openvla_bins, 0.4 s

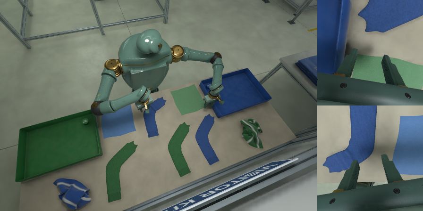R -98 23 1021, -4 45 89, -87 43 -25, 46. L 401 1 1152, 1 60 80, -94 28 -19, 50. Base. Camera 1094, 4 -46 -89

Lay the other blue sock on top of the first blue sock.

128 128 128 128 128 128 106 116 132 126 128 128 129 116 128 140 128
